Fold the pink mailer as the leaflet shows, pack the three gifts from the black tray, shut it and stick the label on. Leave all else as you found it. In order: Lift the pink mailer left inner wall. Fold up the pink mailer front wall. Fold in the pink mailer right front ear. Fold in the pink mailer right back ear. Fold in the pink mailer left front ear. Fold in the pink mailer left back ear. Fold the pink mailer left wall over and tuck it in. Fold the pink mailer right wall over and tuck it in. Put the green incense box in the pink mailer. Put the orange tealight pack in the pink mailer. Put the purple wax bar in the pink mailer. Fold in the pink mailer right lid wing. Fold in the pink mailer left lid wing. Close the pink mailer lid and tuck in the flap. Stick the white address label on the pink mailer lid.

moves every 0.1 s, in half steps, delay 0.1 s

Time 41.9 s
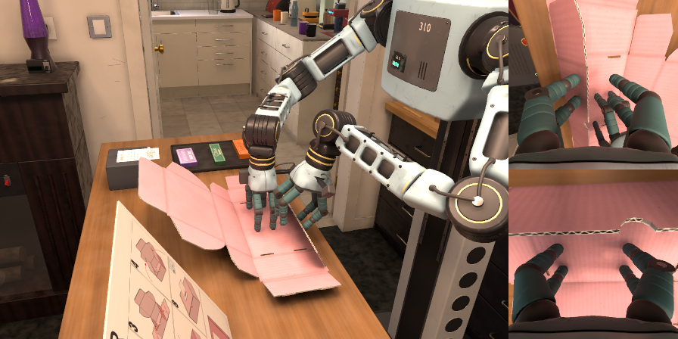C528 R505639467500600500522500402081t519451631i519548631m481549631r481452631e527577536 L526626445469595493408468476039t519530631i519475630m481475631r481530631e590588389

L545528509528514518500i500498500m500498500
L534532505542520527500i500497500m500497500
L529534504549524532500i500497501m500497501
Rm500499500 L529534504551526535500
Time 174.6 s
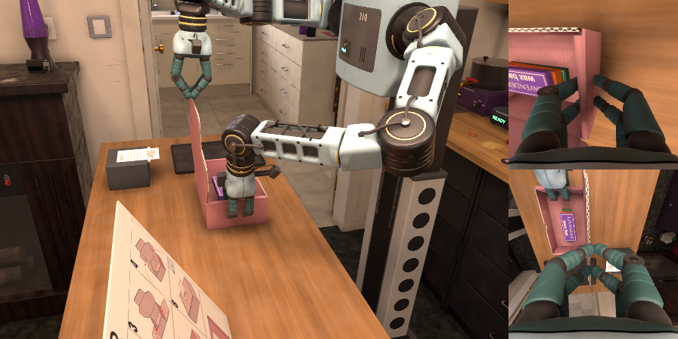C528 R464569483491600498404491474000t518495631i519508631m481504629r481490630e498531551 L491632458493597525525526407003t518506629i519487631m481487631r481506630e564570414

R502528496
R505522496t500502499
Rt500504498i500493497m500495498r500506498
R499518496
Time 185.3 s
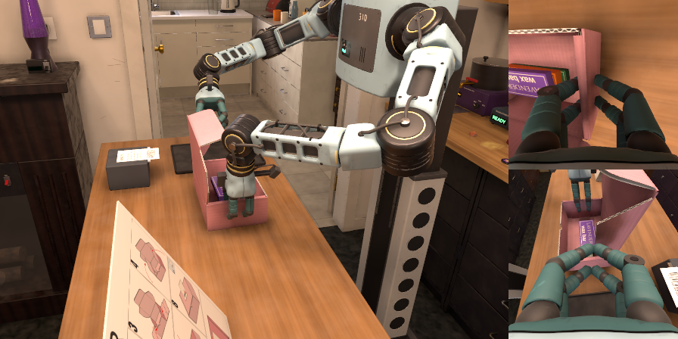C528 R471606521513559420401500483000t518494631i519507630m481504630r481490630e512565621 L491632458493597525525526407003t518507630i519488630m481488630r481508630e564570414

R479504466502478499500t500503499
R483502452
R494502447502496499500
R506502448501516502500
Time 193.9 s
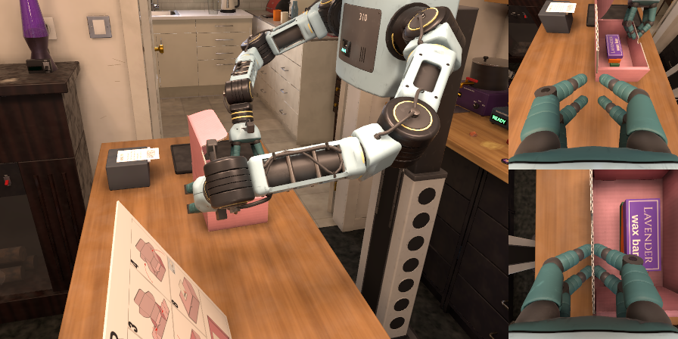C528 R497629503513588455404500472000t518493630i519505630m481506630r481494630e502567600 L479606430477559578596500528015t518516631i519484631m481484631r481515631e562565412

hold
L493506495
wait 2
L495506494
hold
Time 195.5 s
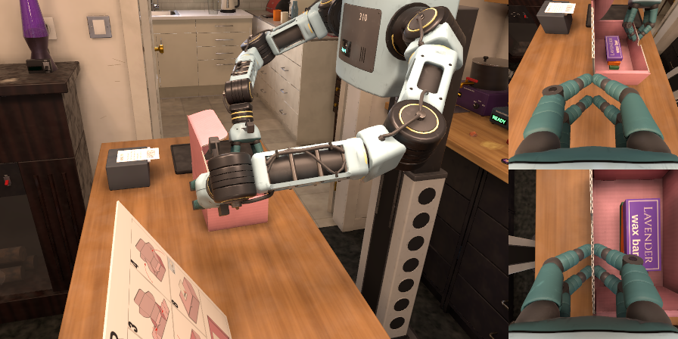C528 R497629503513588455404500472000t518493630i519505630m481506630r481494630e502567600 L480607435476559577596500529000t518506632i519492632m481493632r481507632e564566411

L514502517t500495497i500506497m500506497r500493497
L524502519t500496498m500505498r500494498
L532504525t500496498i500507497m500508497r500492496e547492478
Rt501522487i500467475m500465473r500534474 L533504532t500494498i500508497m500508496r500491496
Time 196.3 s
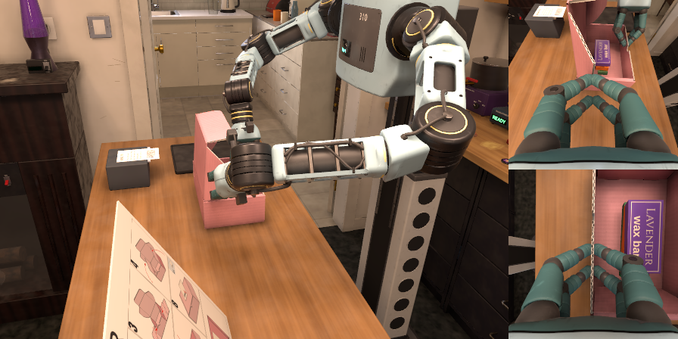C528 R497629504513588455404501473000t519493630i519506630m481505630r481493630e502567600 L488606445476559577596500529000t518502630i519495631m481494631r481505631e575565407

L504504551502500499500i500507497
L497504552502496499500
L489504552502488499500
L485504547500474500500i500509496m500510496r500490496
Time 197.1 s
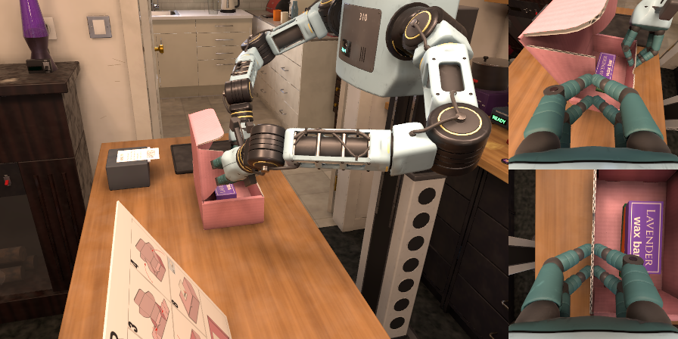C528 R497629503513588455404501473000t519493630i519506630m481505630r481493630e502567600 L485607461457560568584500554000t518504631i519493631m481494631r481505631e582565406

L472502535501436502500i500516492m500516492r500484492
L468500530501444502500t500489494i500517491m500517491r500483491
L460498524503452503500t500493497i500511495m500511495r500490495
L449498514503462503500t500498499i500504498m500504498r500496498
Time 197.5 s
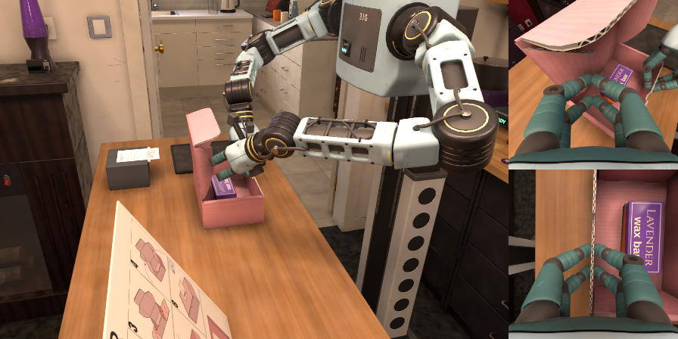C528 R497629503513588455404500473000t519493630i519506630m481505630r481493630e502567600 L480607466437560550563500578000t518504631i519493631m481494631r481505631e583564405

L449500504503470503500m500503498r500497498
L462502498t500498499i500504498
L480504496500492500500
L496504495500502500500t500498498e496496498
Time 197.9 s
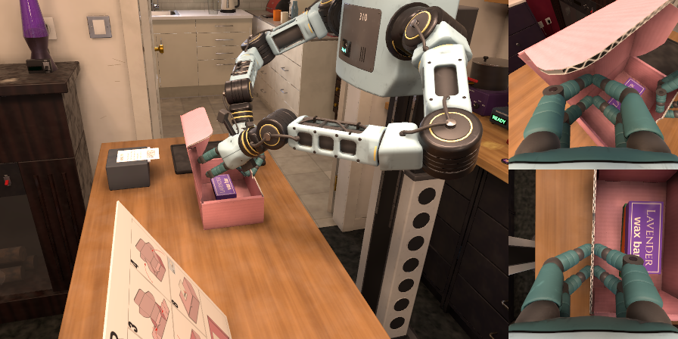C528 R497629503513588455404500473000t519493630i519506630m481505630r481493630e502567600 L474606467431558543552500585000t518505631i519493631m481493631r481506631e579568408

L516504491499516498500i500503498
L548506480499538498500
L570508462499560498500t500498499
L573506440500578497500
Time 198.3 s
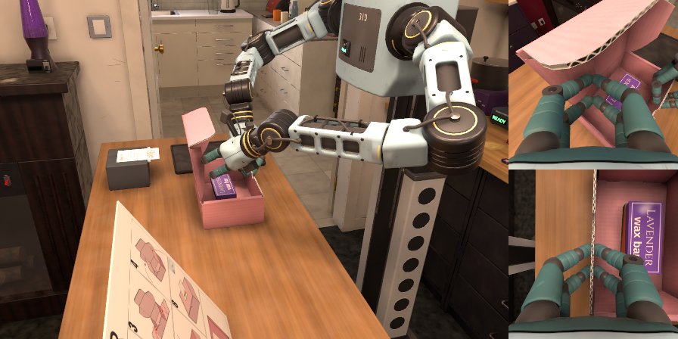C528 R497629503513588455404501473000t519493630i519506630m481505630r481493630e502567600 L480607465439560552565501576000t518505630i519492630m481493631r481506631e582563405

L561500424503584500500
Rt499521487i500466474m500467474r500536473 L547496410506578500500
L533494412507562502500r500497498
L519496436
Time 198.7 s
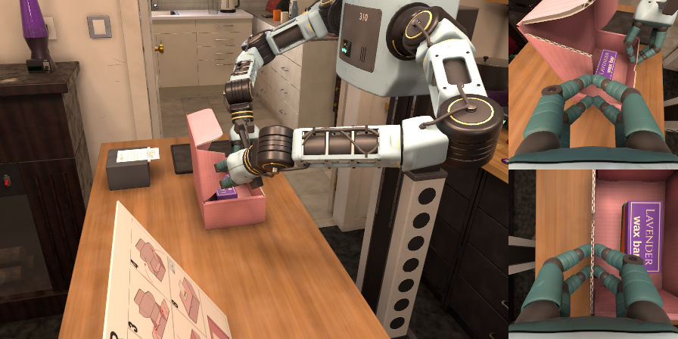C528 R497629503513588455404500473000t518493630i519506630m481505630r481493630e502567600 L490607453465560572590500543000t518505630i519492630m481493630r481506631e583561404

L510498465503520500500
hold
L500502494500504500500
hold
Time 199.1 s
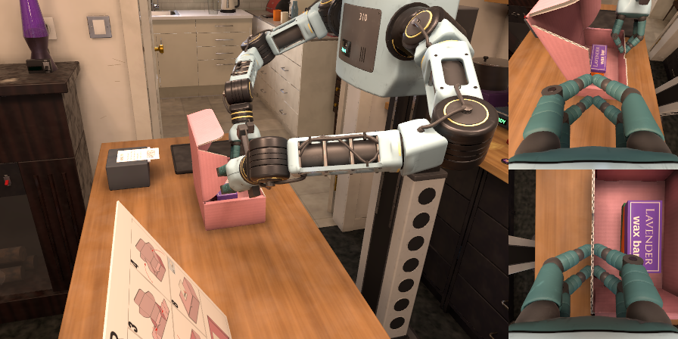C528 R497629503513588455404500472000t518493630i519506630m481505630r481493630e502567600 L491606449471559576593500536000t518505630i519492630m481493630r481506630e581562404

hold
Rt500518490i500470480m500470479r500532478 L461490473485508495500m500503499
R499500496t500508496i500486493m500486493r500515493 L424478451468514490500t500503500i500499499m500499499r500501499
R500486497t500499500i500501500m500501500r500499500 L389464444457518487500t500513501i500489501m500489501r500511501
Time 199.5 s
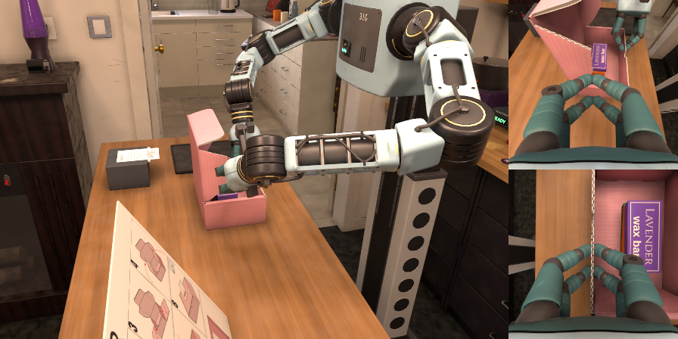C528 R497629503513588455404500472000t518493630i519506630m481505630r481493630e502567600 L489605447473561574594500533000t518505630i519492630m481493630r481506630e580562405

R502470499t500497500i500503500m500503500r500497500 L374460457456514485500t500520501i500482501m500481501r500519501
R503450500t500496500i500504500m500504500r500496500 L368454487461508488500t500518501i500483501m500482501r500518501
R506432500501500502500t500494501i500506500m500508500r500495500 L371454515467502492500t500510500m500489500
R500406494508502512500i500506500r500495500 L387458552472500495500
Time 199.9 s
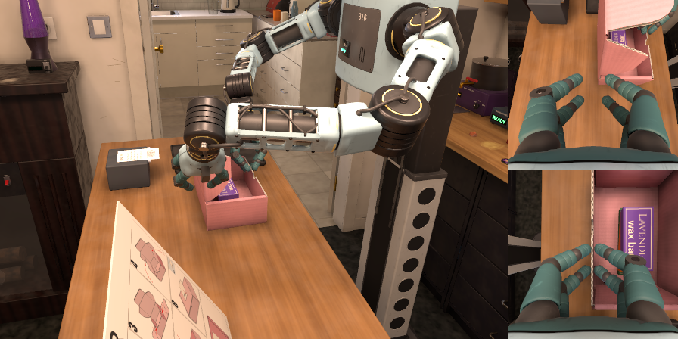C528 R498622503513588455404500472007t518488630i519511631m481510631r481488631e501564601 L468598442485579560597500526035t518526631i519475631m481475631r481525631e551558415

R492386488515506524500e471440488 L403464583475498495500i500499500r500502500
R483368480521508534500e463426469 L428474609480500496500
R479362478525508539500e461416454 L446480625483500496500t500499500
R476358475527508540500 L461486633487502498500m500501500r500499500
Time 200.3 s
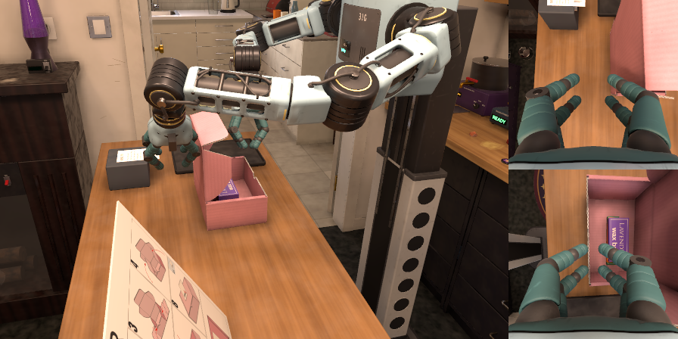C528 R496602502497593463404487475014t518485631i519515631m481515631r481484631e495554596 L455593458488586550597499525037t518527631i519473631m481473631r481526631e537553426

R471362472525510539500t501499500 L470488628489502499500i500501500e456480553
R455378460523508536500 L480492593492502499500t500499500e470486542
R432400445518508530500t500499500
R409436428513504521500
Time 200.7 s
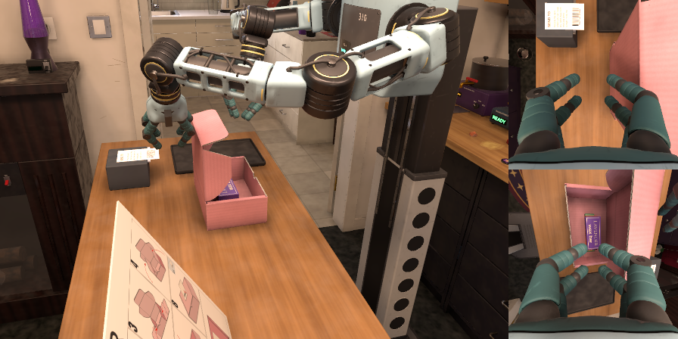C528 R489582497477594476407471477015t519484631i519515631m481515631r481484631e491541583 L451591475489588545597500524035t518526631i519474631m481474631r481526631e532551434

R398466421 L496504501
R421488438
R452498465
R480502486498500501500
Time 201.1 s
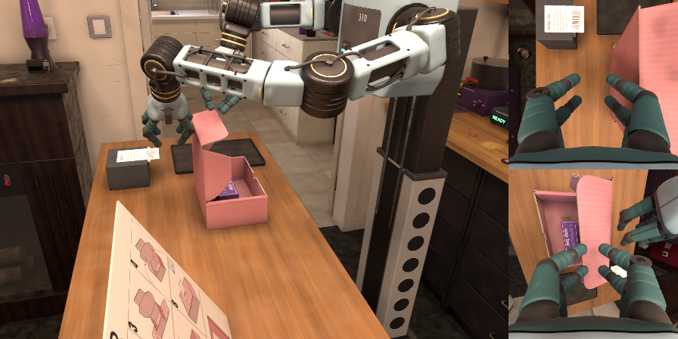C528 R476577487473594479408468477015t518484631i519515631m481515631r481484631e492538572 L451592475489588545597500524035t518525631i519474631m481474631r481526631e531551434

hold
hold
hold
hold
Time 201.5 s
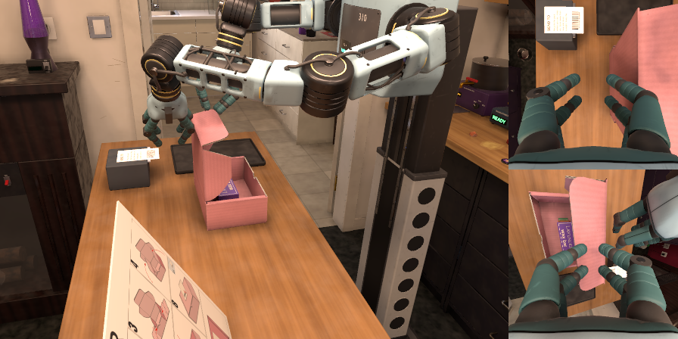C528 R476577487472594479408468477015t518484631i519515631m481515631r481484631e492538572 L451591476489588545597500524035t518525631i519474631m481474631r481526631e531551434

hold
R498504494 L497502497
hold
R498504494 L499502496
hold
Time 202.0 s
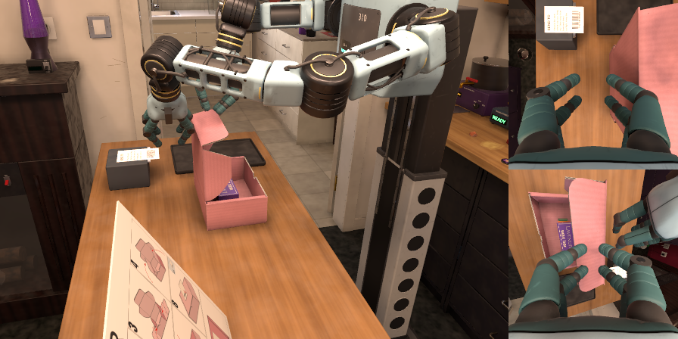C528 R476577487472594479408468477015t518484631i519515631m481515631r481484631e492538572 L451591475489588545597500524035t518525631i519474631m481474631r481526631e531551434

hold
hold
hold
R504520499500498500500t500505500i500496500m500496500r500505500 L513502500500498500500
R513538500 L528502502500496500500
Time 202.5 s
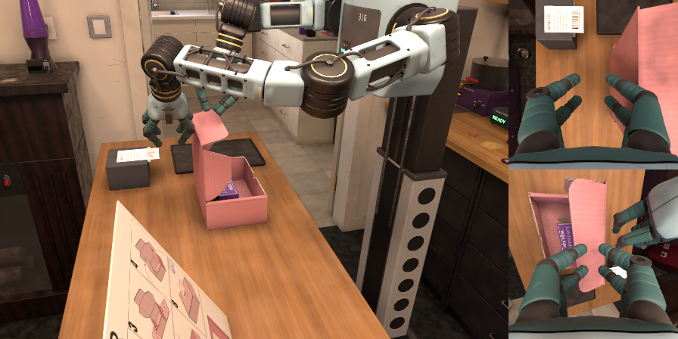C528 R476578487472594479408468477015t518484631i519515631m481515631r481484631e492538572 L451591475489588545597500524035t518525631i519474631m481474631r481526631e532551433

R520556502499498508500t500505500m500496500r500505500e498518531 L531502502
R523564502496498517500t500505500i500496500m500496500r500505500 L524502500
R520566502495498522500t500505500i500496500m500496500r500505500 L517502501499500498500
R517566501495500525500t500505500i500496500m500496500r500504500 L517506504495500497500
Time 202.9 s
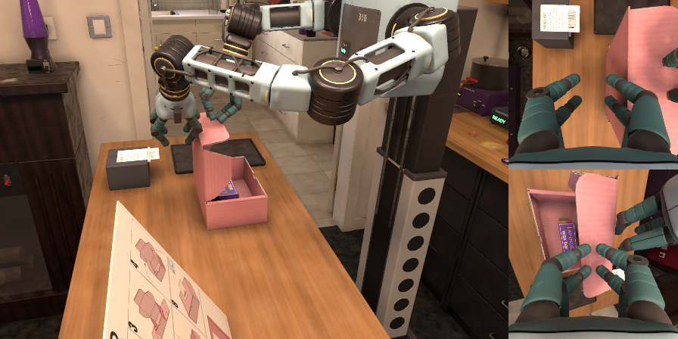C528 R479585488467592477411462476003t518491631i519510631m481510631r481491631e492542574 L456591476487589545597501526035t518525631i519474631m481474631r481525631e535553429

R525562505498502525500t500504500i500496500m500496500r500504500 L529514509485500495500
R539556506501504526500i500496500m500496500 L544522515475500492500
R552552508504504523500t500503499i500497499m500496499r500503499 L555530519469500492500
R557550509504506520500t500504498i500495498m500494498r500505498 L559536520467500489500
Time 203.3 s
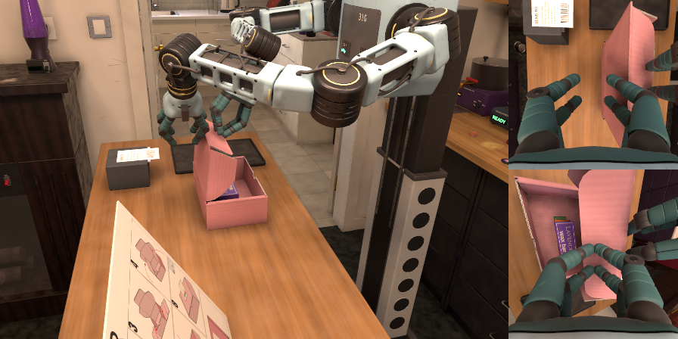C528 R483595489454586477417450478000t518494632i519508631m481508631r481494631e492545573 L462593478490593536596500526035t518525631i519474631m481474631r481525631e537553427

R555552509504506517500t500505498i500494498 L558546519467500489500
R550556510506506516500e507520481 L555554519465500490500
R546560508506506516500e509522477 L546558516465500490500r500501500
R539562506506506516500e510524475 L534556513467500492500r500502500
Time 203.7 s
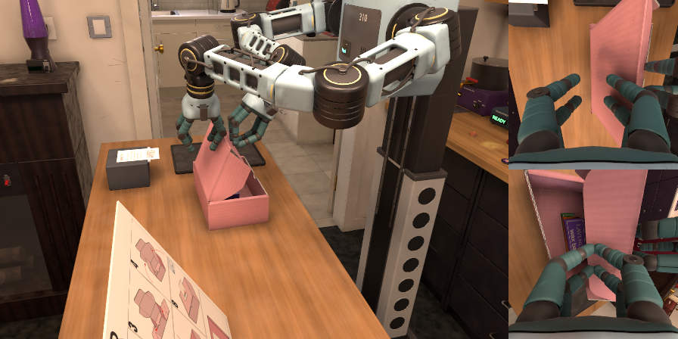C528 R491601491446582480421442479000t518495631i519507631m481507631r481494631e493548570 L470598480494598521597500526035t518525631i519474631m481474631r481524631e537554427

R528548502i500495498 L521542509475500492500
R513528500502504506500t500504498i500496498 L511526504t500501500
Rt500503498
hold
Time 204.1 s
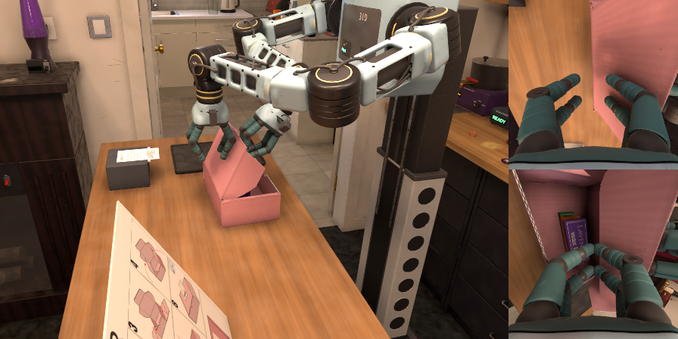C528 R497609492439578483425437480000t518495631i519507631m481507631r481494631e495552565 L475605482499600505596499526035t518525631i519474631m481474631r481526631e535554430

R497504497m500496498
Ri500497498
R504494502502498496500
R518478511503494492500t500503499
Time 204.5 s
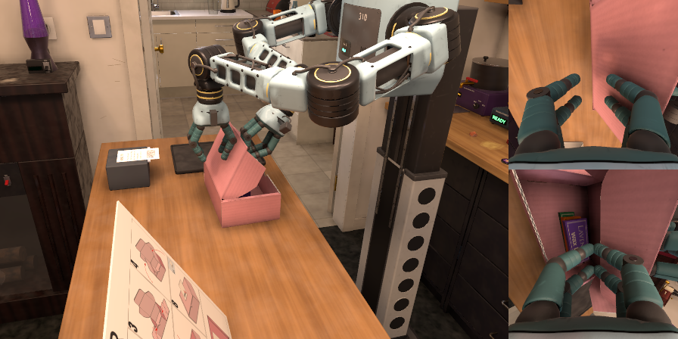C528 R497609492439578484425437480000t518495631i519507631m481507631r481494631e495552565 L475605482500600505596499526035t518525631i519474631m481474631r481526631e535555430

R526458515505494485500
R526442512506494479500r500504498
R511430504509498474500t500502499i500497499
R488424495509498471500e488460523
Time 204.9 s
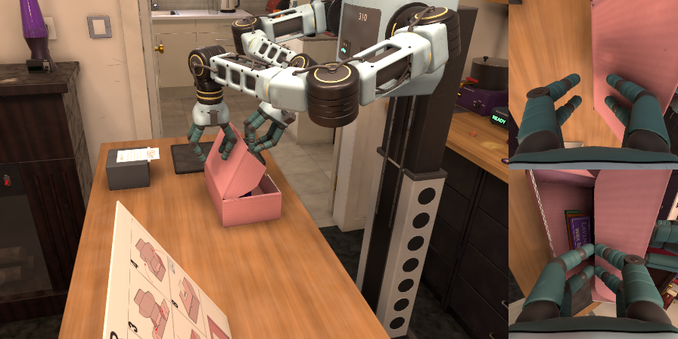C528 R501602495447583484420444476000t518495631i519508630m481507631r481494631e494549569 L475605482500600505596499526035t518526631i519474631m481474631r481526631e535555430

R457428484509500471500e490464522
R430442476508500472500e492464518 Lt501500500r500499500
R428460474507500478500t500507497i500490495m500490495r500510495e495478515
R449478480504500486500t500516491i500476486m500476485r500524485
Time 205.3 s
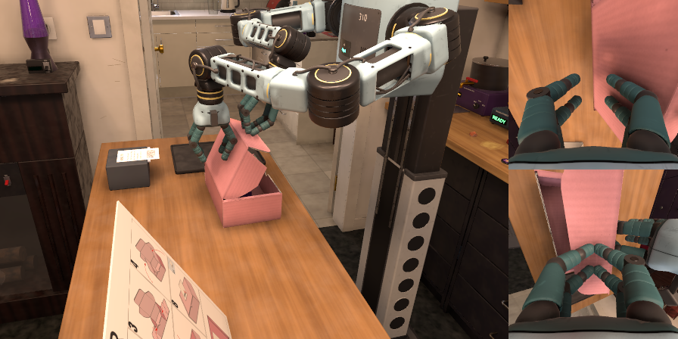C528 R495591493460591488413459474000t518495631i519508631m481507631r481494631e493544569 L475605482499600505596499526035t519526631i519474631m481474631r481526631e535555430

Rt500524484i500465474m500465473r500535473
Rt500524484i500465474m500465473r500535473 L499504498
Lt499500500
Rr500534473
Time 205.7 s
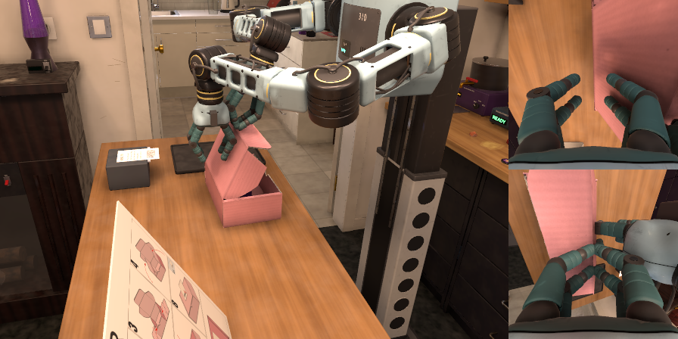C528 R490589492464593489411463473000t518497630i519506630m481506630r481496630e493543569 L475605482499600505596499526035t519525631i519474631m481474631r481525631e535555430

Rt500524485i500465474
Rt500518489i500472481m500472481r500528480
Rt500512493i500480488m500480488r500519488
R496504498t500506497i500489494m500490494r500510494
Rt500499500i500499499m500499499r500500499
Rt500509495i500485492m500485492r500514492
Rt500519488i500471480m500471480r500528480
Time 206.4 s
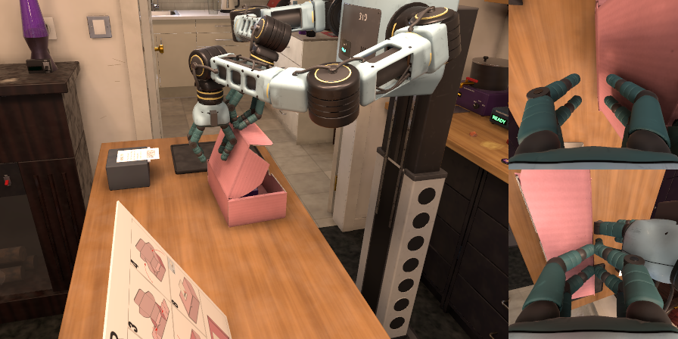C528 R490589492464593489411462473000t518496630i519507630m481507630r481495630e493543569 L475605482499600505596499526035t518525631i519474631m481474631r481525631e535555430

Rt500524484i500465473m500466473r500534473
Ri500466474m500466474
R497504500500500503500
R490502516496496517500i500466474r500534474
R481502537491494529500
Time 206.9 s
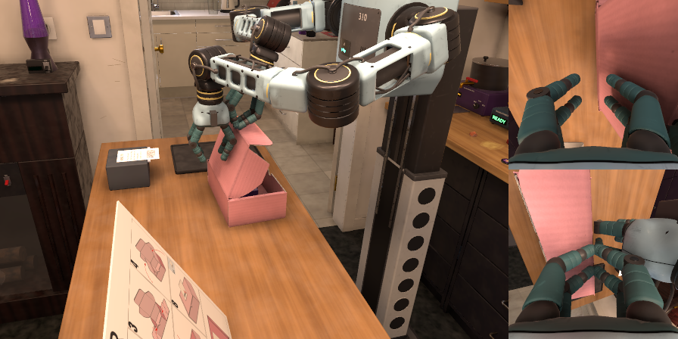C528 R490589492462592488412460473000t518497629i519506629m481505629r481496629e492543570 L475605482499600505596499526035t518525631i519474631m481474631r481525631e535555430

R476506558491494529500i500465474
R475508569493496519500t501524485m500465474
R480512554t501521487i500468478m500469478r500531477
R489514530t500515492i500476485m500477485r500523485
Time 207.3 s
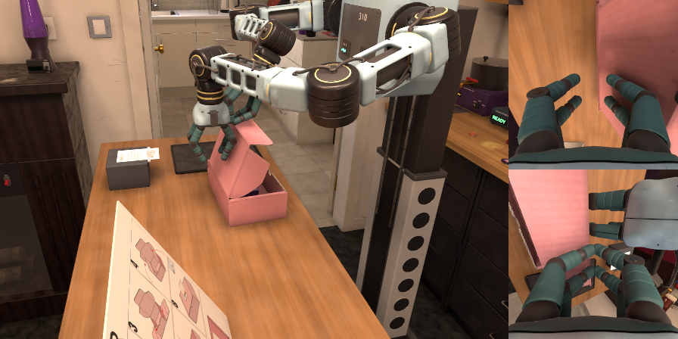C528 R486589502451585483419448473000t519497629i519507630m481506630r481497629e492543583 L475605482499600505596500526035t518525631i519474631m481474631r481525631e535555430

R502516512501500502500t500508496i500485492m500485492r500514492 L504504499494494500500
R512520505t500509496i500484492 L510504502490488498500
R518524506t500518489i500471480m500471480r500527481e502502512 L512504505490488498500
R522526507t500523485i500465473m500465473r500532474 L514502507
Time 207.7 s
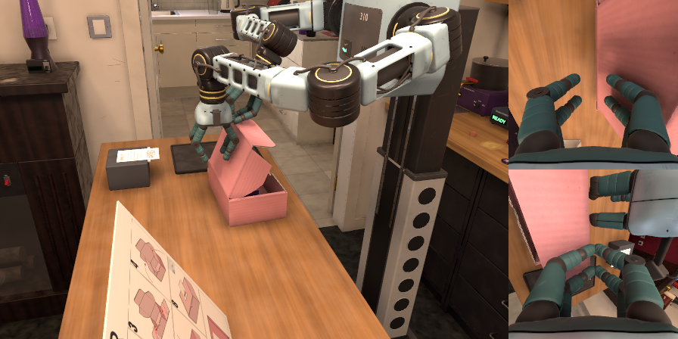C528 R488590504450585483420447473000t519497629i519507630m481507630r481497629e492544584 L477605482499600502595500530035t518525631i519474631m481474631r481525631e535555430

R522526507 L515504505
R524528506r500531476 L517504504
R517522504 L513504502
R506516500i500464474m500464474r500532476
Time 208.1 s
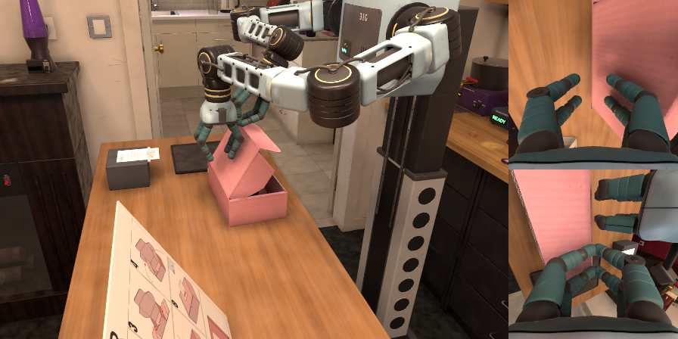C528 R492593506450585483420447473000t519498629i519507630m481507630r481498628e492545584 L480605484499600500595501532035t518525631i519474631m481474631r481525631e535555430

Rt500522486
Ri500464473r500532475 L497504497
Rm500464473
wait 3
L497504500
hold
hold
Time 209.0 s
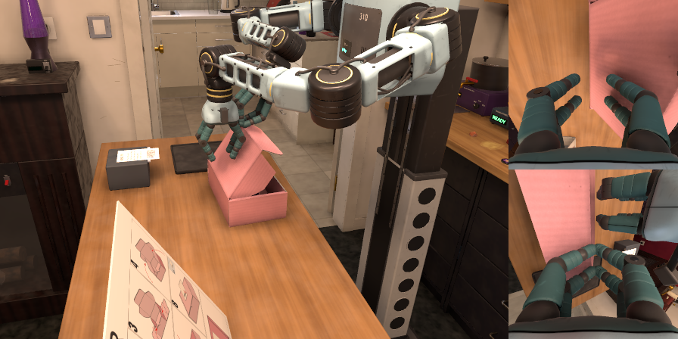C528 R493594506450585483420447473000t519498629i519507630m481507630r481498629e492545584 L480605484499600500595501532035t518525631i519474631m481474631r481525631e535555430

hold
R507518499 L507508502e496492501
R520530504502502499500 L517512504e500498497
R528540508 L524518506
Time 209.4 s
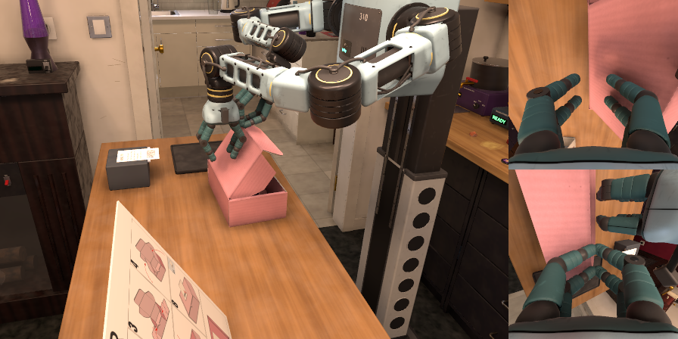C528 R494595507450585483420447473000t519498629i519507630m481507630r481498629e492546584 L481606485499600500595501532035t518525631i519474631m481474631r481525631e535555429

R529544507 L526520506
R526546506 L526524506
R525542505 L526528506
R523526502
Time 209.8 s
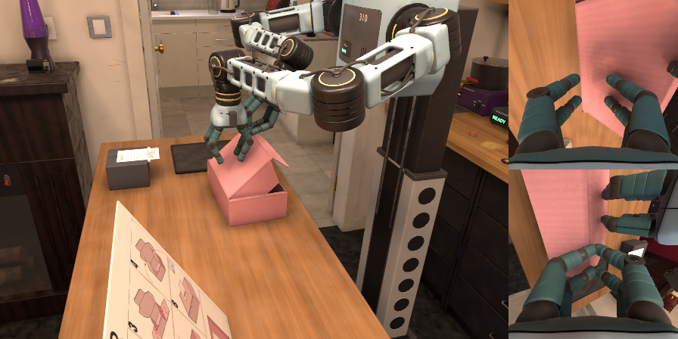C528 R499601509450585483419447473000t519498629i519507630m481507630r481498629e493549583 L486609486499600500595501532035t518525631i519474631m481474631r481525631e537557428

R523508496 L508514501
R548514485m500464473 Lr500501500
R575530470t500523485r500533474e507526449
R580548452500500500500e514532425
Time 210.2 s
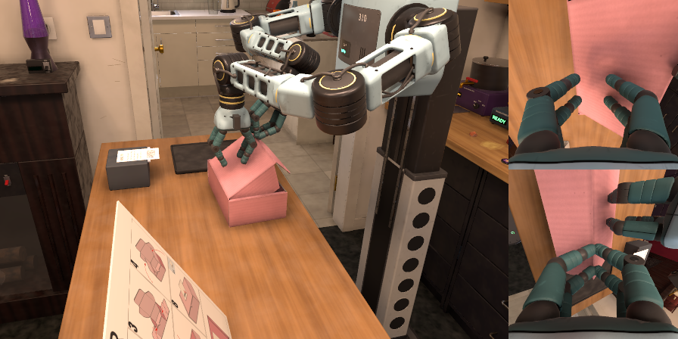C528 R506603507450585484419447473000t519498629i519507630m481507630r481497629e493552579 L487610487500600500595500532034t518524631i519474631m481474631r481524631e538557428

R567552440500500503500e519534421 Lr500502500
R531550447497500508500 Lt500502501
R500544463495500515500
R480534480493500516500 Lr500503501
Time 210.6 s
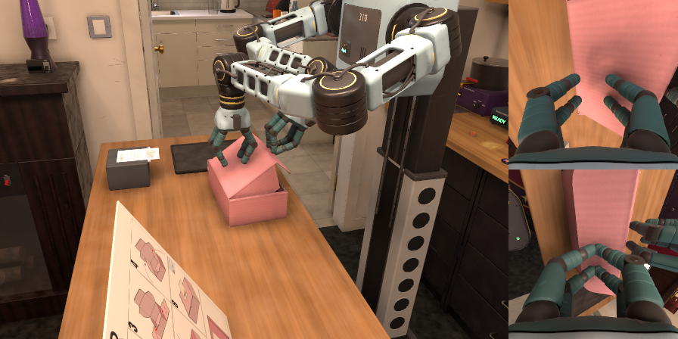C528 R514611500447583483421444474000t518498629i519507630m481506630r481497629e496557567 L487610487500600500595500532034t518525631i519474631m481474631r481525631e538557428

R476526487493498516500t500518490i500470481m500471481r500527482 Lt500503500r500501500
R478522490495498512500t500512494i500479488m500479488r500518489
R481520490498500510500t500505497i500488494m500489494r500509494
Rt500499500i500498499m500498499r500500499
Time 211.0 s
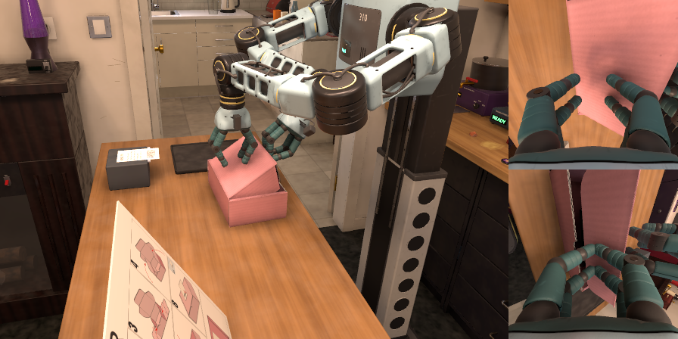C528 R511614498441578480426437475000t518497630i519507630m481507630r481496630e497558566 L487610487500600500595500532035t518526631i519474631m481474631r481526631e538557428

R490510495500500503500i500499499m500499499r500500499 Lt501502500
hold
Rt500501499
hold
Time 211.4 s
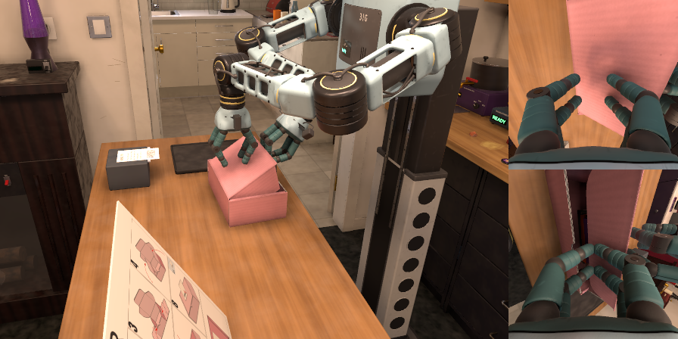C528 R510615498439577480427436476000t518494630i519507630m481507630r481494630e497558566 L487610487500600500595500532035t519526631i519474631m481474631r481526631e538557428

hold
R497516497 L502508499t500501501
R500526497 L503514500
R503532497t500498501i500502501m500501501r500498501 L506516500t499501501
R504530499 L504518499
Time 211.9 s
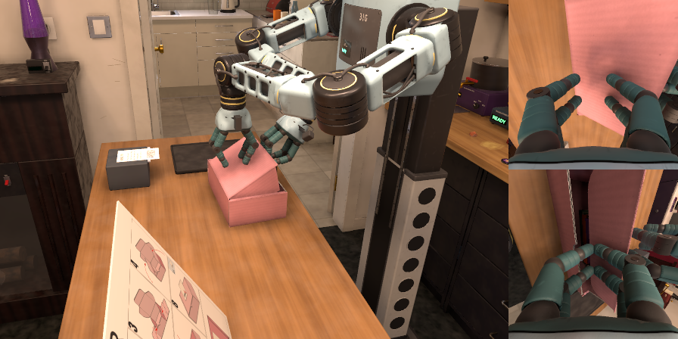C528 R510617498439577480427436476000t518494630i519507630m481507630r481494630e497559566 L488611487500600500595500532035t519525631i519474631m481474631r481526631e538557428

R506526500r500499501 L504518499
R508522501m500499501r500501501 L506520498r500500501
R517510504t500501501i500500502e500502503 L507524499
R526494512502500496500t500497500i500504501m500503500r500498500 L510528499t500503500
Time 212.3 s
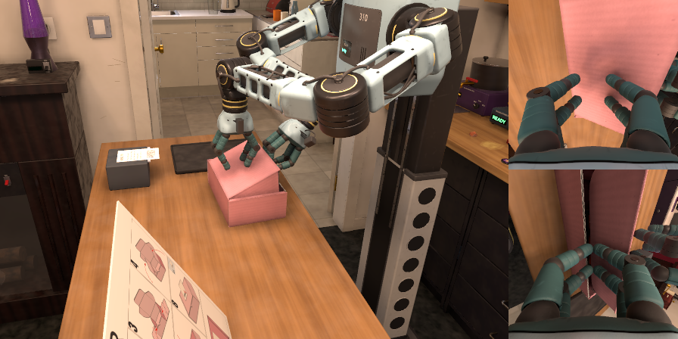C528 R512621499439577480427436476000t518492631i519507630m481507631r481492631e498561565 L489613487500600500595500532034t518525631i519474631m481474631r481525631e538559427

R527474540t500508495i500489494m500488493r500514492 L510532499
R517458575t500519489i500474484m500473483r500528482 L511536501
R492456607t500524485i500466475m500465474r500535473e472462603 L508536501
R469460621t500517490i500475483m500473482r500527481e474448630 L507536502
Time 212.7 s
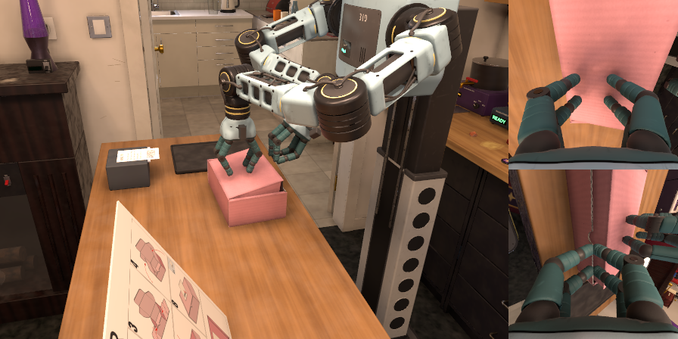C528 R515615509440578480426437475000t518495629i519505629m481505629r481495629e496559572 L491618488500600500595500532036t518526631i519474631m481474631r481524631e539561428

R469474593t500510495i500483490m500482489r500518489e482454608 L503532500r500502500
R479488552t500504498i500493496m500492495r500509495 L502528499
Rt500497501i500502500m500501500r500500499 L499520496
Rm500501500r500499500 L500516494t500499500
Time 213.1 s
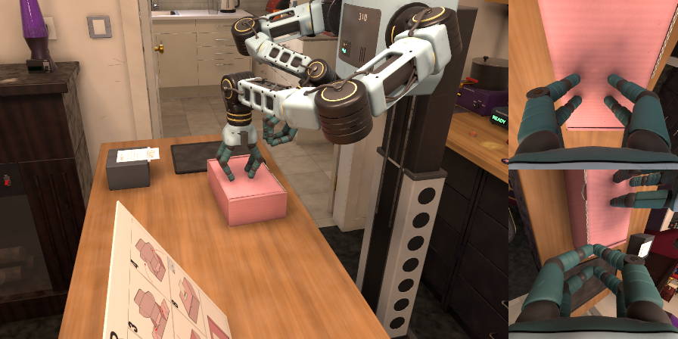C528 R511612521440578479426437475000t518494629i519506629m481506629r481494630e494553584 L491621488499600500595501532037t518527631i519474631m481474631r481525631e540562428

Ri500501500 Lt500498500
Rt500504498i500494497m500493496r500507496
Rt500514493i500480488m500479487r500521487
Rt500522486i500469477m500469476r500531475
Rt500516491i500476484m500476483r500525483
Rt500509495i500485491m500485490r500516490
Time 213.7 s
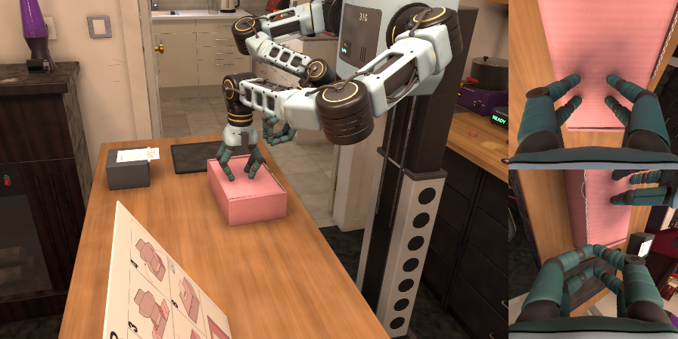C528 R511612521440578480426437475000t518493629i519507628m481506628r481494628e493553585 L491621488498600500595502532035t518526631i519475631m481475631r481526631e540562428

Rt500502499i500495497m500494497r500506497 Lm500500501
Rt500496501i500504501m500503501r500497501
Rt500496501m500503501r500497501
Ri500503501
Rt500503499i500496499m500496498r500505498
Rt500514494i500480490m500480489r500520489
Rt500522487i500469478m500469478r500531477
Ri500472480m500472479r500528479
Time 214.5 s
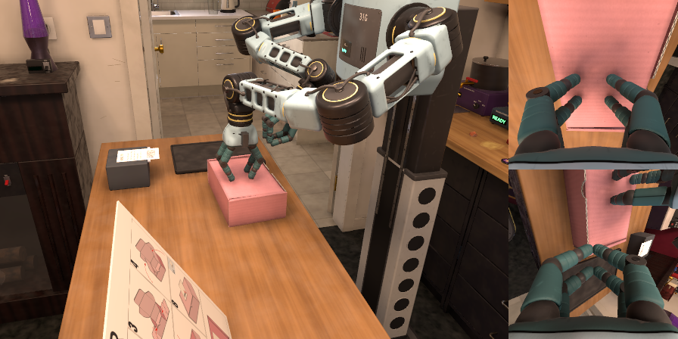C528 R511612521440578480426437475000t518495628i519505628m481505628r481495628e493553585 L491621488498600500595502532034t518526631i519475631m481475631r481526631e540562428

Rt500513493i500481488m500480487r500520487
Rt500506497i500490494m500489494r500511494
Rt500499500i500499499m500499499r500502499
Rt500496501i500504501m500504501r500496501
Rt500497501i500504501
Rt500498501i500503501m500502501
Rt500510496i500486493m500485492r500515492 Li500499501m500500502
